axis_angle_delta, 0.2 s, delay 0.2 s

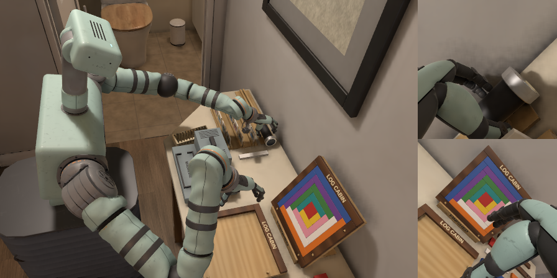R 458 -297 259, 0 0 -100, 100 0 0, 81, tips 13 -10 103, 18 89 104, 3 90 105. L 752 140 31, 26 -1 -97, -97 2 -26, 48, tips 12 -9 104, 18 -69 105, 4 -69 106. Base. Camera 206 -782 1013, 22 67 -71, 96 -26 5

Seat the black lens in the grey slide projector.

right position: 0.0 0.0 0.0
left position: 0.0 0.0 -0.1; gripper: 3.6; thumb: 0.0 -0.6 0.0; index: 0.0 0.5 0.0; middle: 0.0 0.5 -0.1
base: 0.0 0.0 0.0
